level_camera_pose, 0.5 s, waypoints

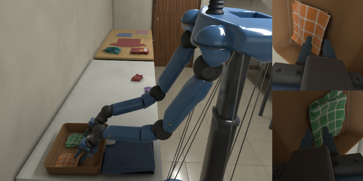R -283 904 1144, -58 82 3, -82 -58 4, 26. L -297 904 952, -57 82 3, 82 57 -4, 28. Base. Camera 950, 1 45 89, 100 -2 0
R429726536442582503418442504026 L426726488443582503582557496028 B500500500

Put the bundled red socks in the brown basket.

R432716537443582503418442504051 L429715487443582503582557496043 B500499500
